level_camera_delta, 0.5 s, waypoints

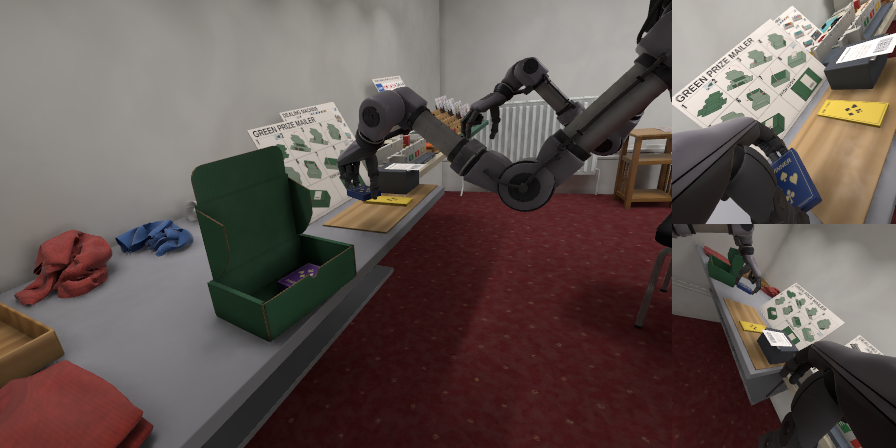R 456 224 1282, -18 98 -2, -98 -18 -12, 72, tips 15 3 124, 24 90 125, 5 91 125, -11 40 66, -27 38 60. L 39 267 919, -1 100 2, 54 3 -84, 65, tips 14 -2 125, 24 -83 125, 5 -82 125, -12 -43 56, -28 -40 51. Base. Camera 1150, -4 36 93, 99 11 0

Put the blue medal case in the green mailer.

R500500500500500500499t500500500i500500500m500500500r500500500l500500499 L476499292500523500486t502487500i500506500m500506498r500500500l500500500 B500500500
